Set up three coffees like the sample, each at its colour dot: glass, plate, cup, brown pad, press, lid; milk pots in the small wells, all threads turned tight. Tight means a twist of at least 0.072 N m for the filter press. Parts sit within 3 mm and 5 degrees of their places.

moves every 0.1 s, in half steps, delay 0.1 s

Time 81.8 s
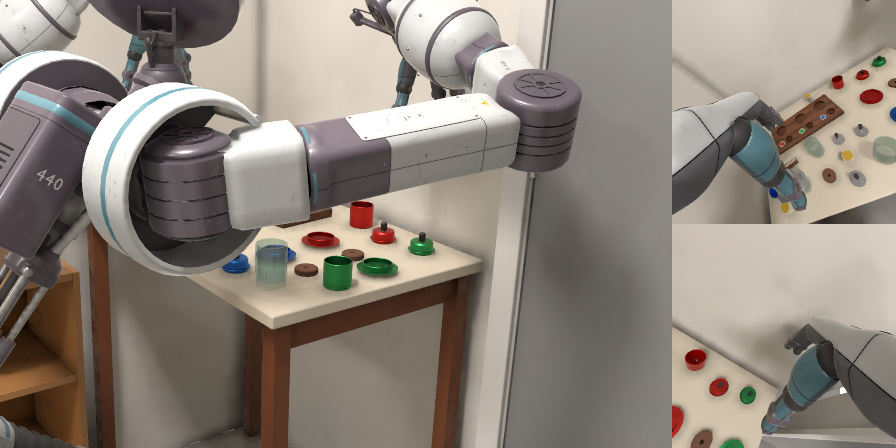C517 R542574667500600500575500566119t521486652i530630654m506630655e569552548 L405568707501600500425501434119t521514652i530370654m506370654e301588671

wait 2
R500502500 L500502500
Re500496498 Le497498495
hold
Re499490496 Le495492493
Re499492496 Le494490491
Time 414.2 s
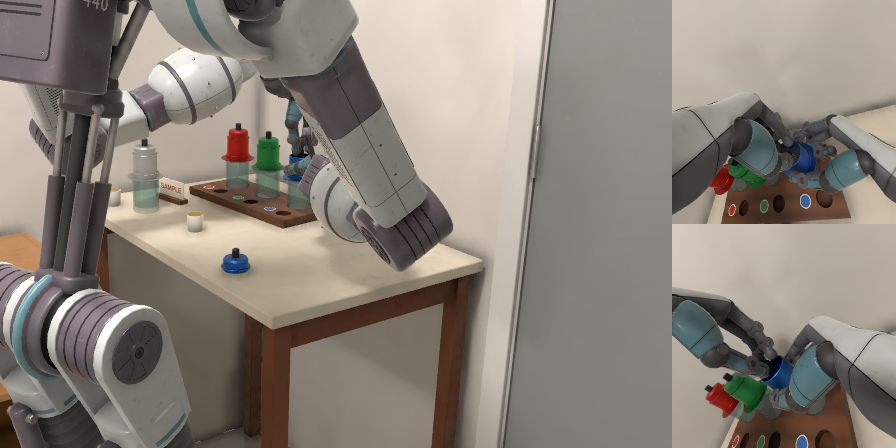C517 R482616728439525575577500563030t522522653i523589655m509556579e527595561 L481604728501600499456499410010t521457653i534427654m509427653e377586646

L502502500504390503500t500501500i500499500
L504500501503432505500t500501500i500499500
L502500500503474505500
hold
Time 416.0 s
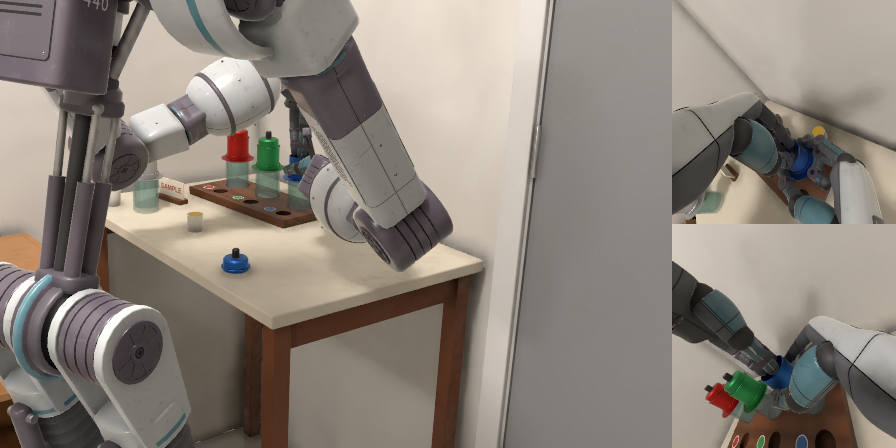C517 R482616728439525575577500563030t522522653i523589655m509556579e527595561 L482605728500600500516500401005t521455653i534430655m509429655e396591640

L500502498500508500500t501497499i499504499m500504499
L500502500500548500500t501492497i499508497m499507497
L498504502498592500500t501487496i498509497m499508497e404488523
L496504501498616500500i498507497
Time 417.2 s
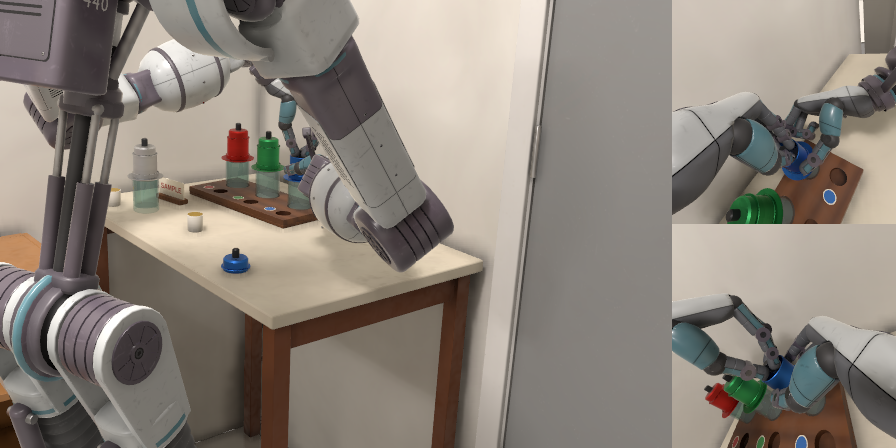C517 R482616727439525575577500563030t522522653i523589655m509556579e527596561 L481605728499600501401499487001t522453653i534433655m508431654e373575656

L503504507496608499500
L505504505496610499500
L505504505498612502500
L505504505498612502500
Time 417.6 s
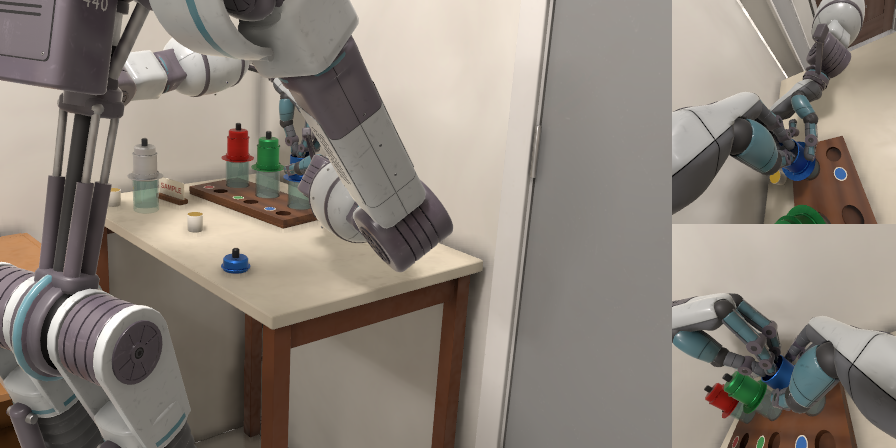C517 R483616727439525575578500563030t522522653i523590655m509556579e527596561 L482605729501600501418500557001t522453653i534433654m508431654e389561666

L506502503498600502500
L506502503500562502500
hold
L500502502
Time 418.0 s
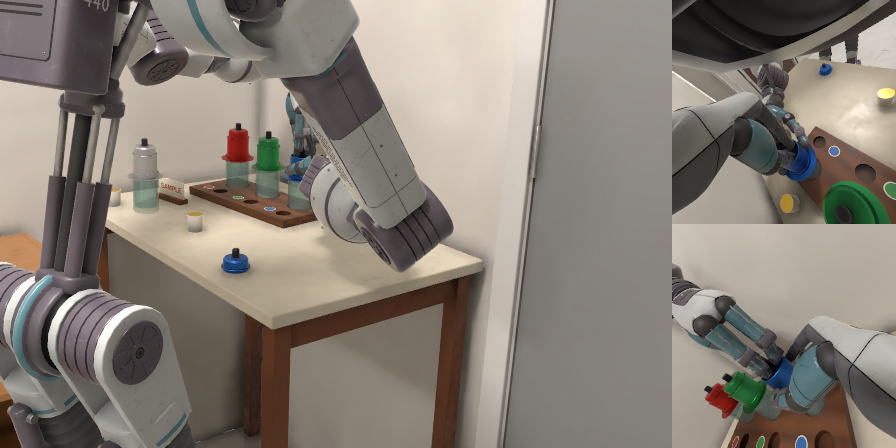C517 R483616727439525575578500563030t522523653i523590655m509556579e527596561 L483605729501600500469501595001t522453653i534433655m508431654e411546670

L500502502500500502500t499488496i498505498
hold
hold
L505504497t499489496i499505498m500505498
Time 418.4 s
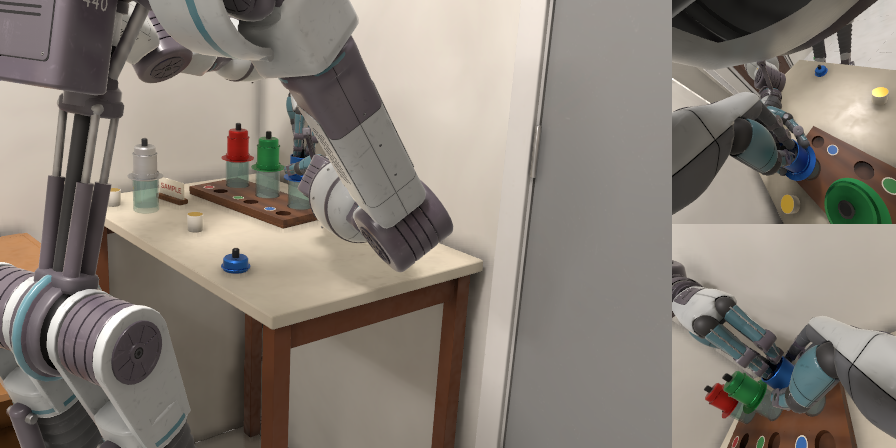C517 R483616728439525575578500563030t522523653i523590655m509556579e527596561 L482605729501600500470501595001t522453653i534432655m508431654e413545670

L505504495t500495498i500502499m500502499
L505502495t501500500i500499500m500499500
L505500497500494500500t500501500
L502496498500460500500m500498500
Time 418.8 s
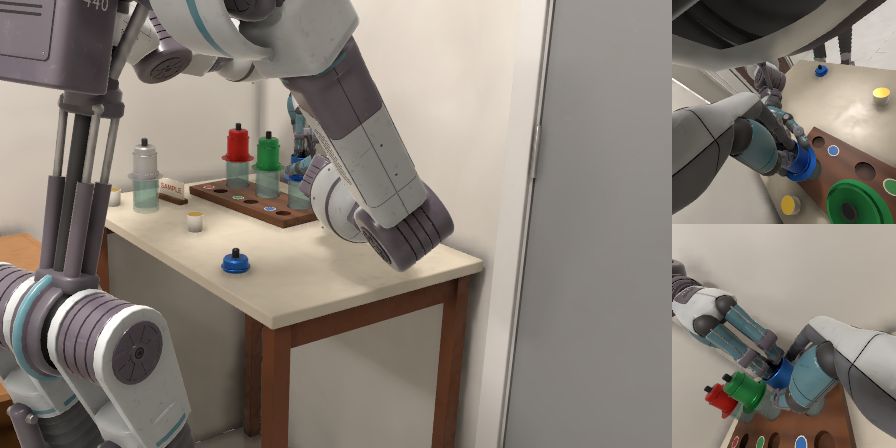C517 R483616727439525575577500563030t522523653i523590655m509556579e527595561 L483605729500600500470500595003t522455653i534432654m508431654e412545670

L500492500500420500500i500499500e399560494
L496492501500396500500t499499499i500498500m500497500e368576486
L494490499500390498500t500501499i500495500m500496500e367578474
Rt500514498 L496496497500388498500t500501499e375576463
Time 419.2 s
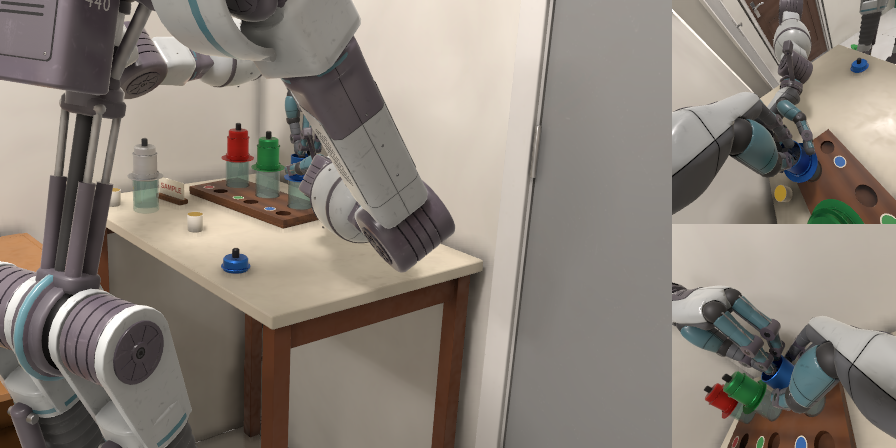C517 R483616728439525575577500563030t522523653i523590655m509556579e527595561 L483604729499600500432499573008t522458653i534430655m508429654e397555669

L498496498501390496500
L500498498501392496500i500499500e430588439
L498500498503394496500i500501500e465600427
L498504498502396498500i500499500
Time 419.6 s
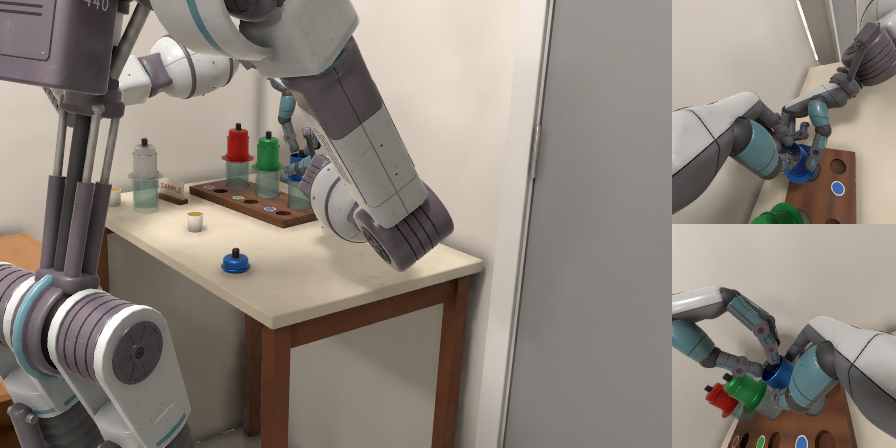C517 R482616728439525575577500563030t522522653i523590655m509556579e527595561 L482603729499600499400499506013t522459652i534426655m508426654e376569660

L498500502502396498500t500500501e485562447
L500500502502396498500m501499501
L500502498502394500500t500500501
L502502500504388503500
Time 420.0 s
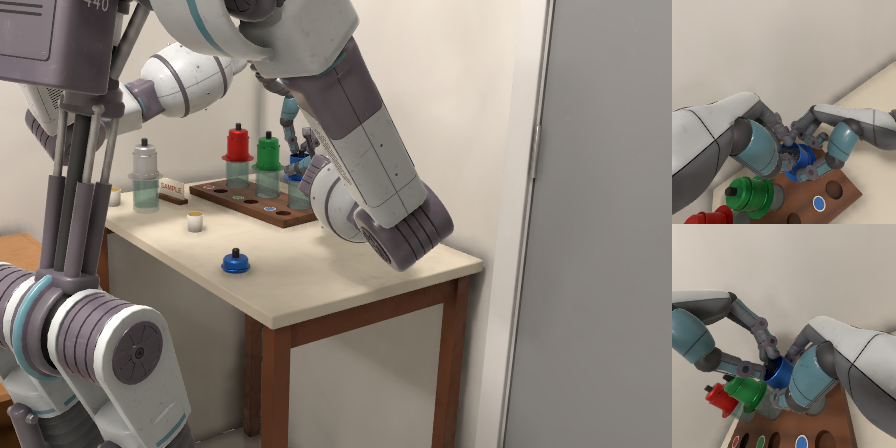C517 R482616728439525575577500563030t522522653i523590655m509556579e527596561 L482603728501600498427499432013t522459653i534425655m509425654e376586647

L504504501504384503500
L504506499504380503500
L502504498504394503500
L502500500503436505500
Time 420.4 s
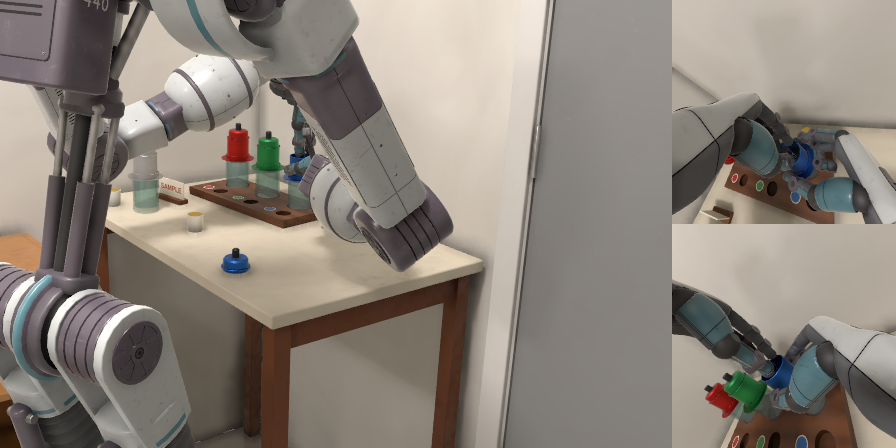C517 R482616728439525575577500563030t522522653i523590655m509556579e527596561 L482604728501600498487499401014t522459654i534425655m509425655e389591641

hold
hold
hold
hold
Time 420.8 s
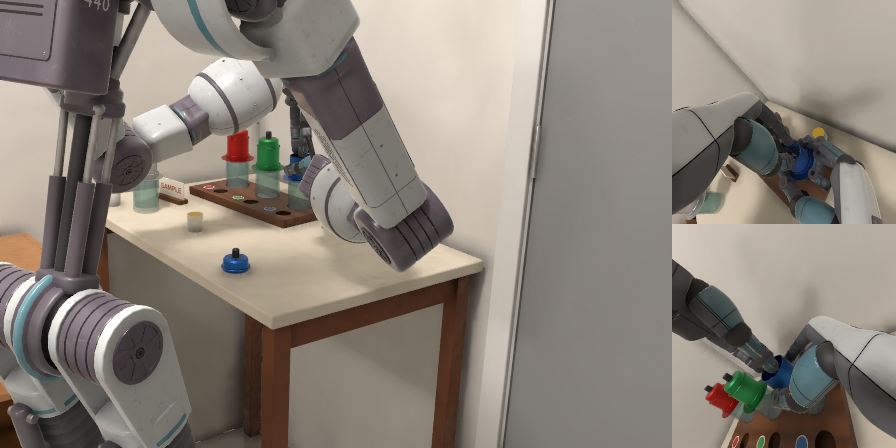C517 R482616728439525575577500563030t522522653i523590655m509556579e527596561 L482604728500600500515500401014t522459654i534425655m509425655e398592639

hold
L502504500t500496500i500503500m500504500
L500508500t500494500i500505500m500506500
L500510500i500506500m500506500
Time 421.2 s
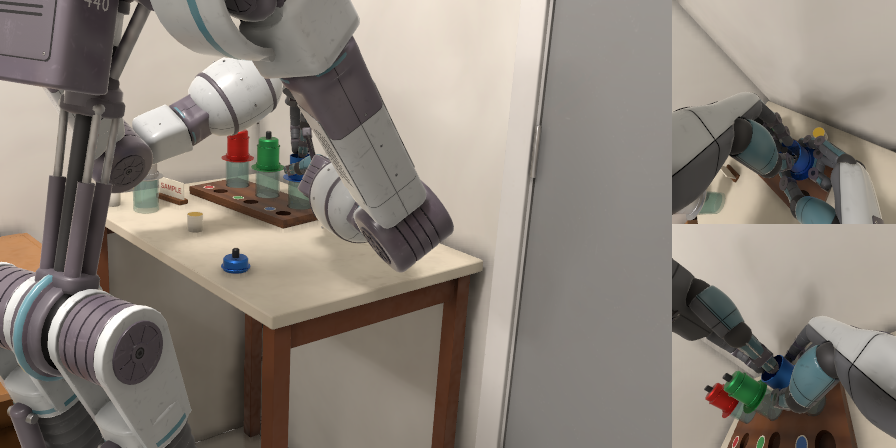C517 R482616728439525575577500563030t522522653i523590655m509556579e527596561 L482604728500600500515500401012t522458654i534426655m509425655e398592639

Lt500494500i500506500m500501500
L502504498t500497499i499502499m500502499
Lt500491497i499503498m499504498
Lt501487495i498505497m499508496
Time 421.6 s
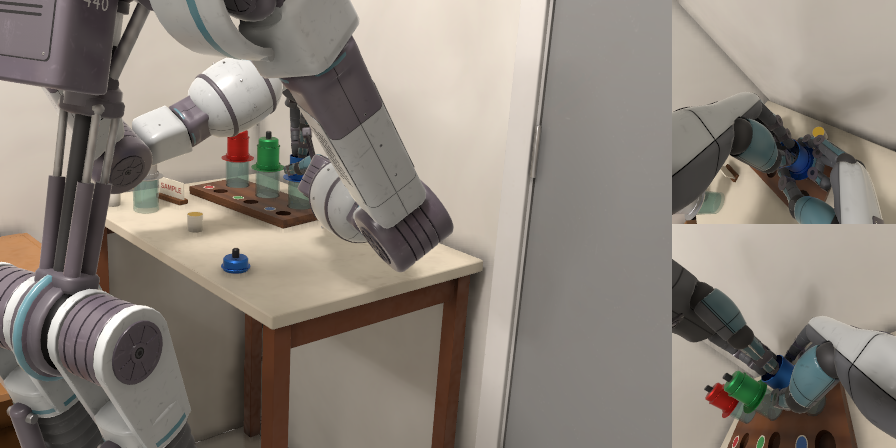C517 R482616728439525575577500563030t522522653i523590655m509556579e527596561 L482605728500600500515500401004t522454654i534430655m509429655e398592639

L500504500500508500500t502487495i499507497
L500504500500546500500t502487496i499508498m500508497
L498504500498590500500t501489496i499506498m500506497
L496504501498616498500t500491497m500505498e389478531
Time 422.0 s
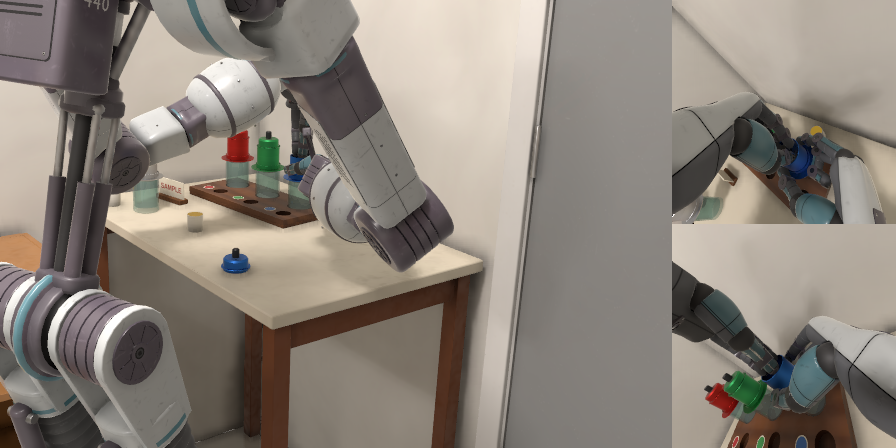C517 R483616728439525575577500563030t522522653i523590655m509556579e527596561 L483605728499600500504500400001t522452653i534431654m509431654e395592639

L495504503496620497500t500489496m500506497
L497504504496614497500t501487496i498506498m500507497
L499504504496606497500
L501504504497604495500
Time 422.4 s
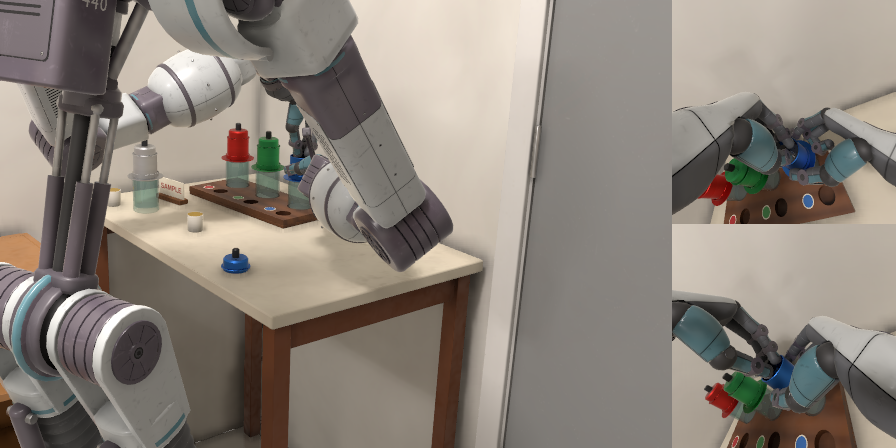C517 R483616727439525575577500563030t522523653i523590655m509556579e527595561 L481605728498600500432499427001t522452653i534431654m509431654e376586647

L501504504497604495500
L501504506496604497500
L503504505496604499500
L505504505496606499500
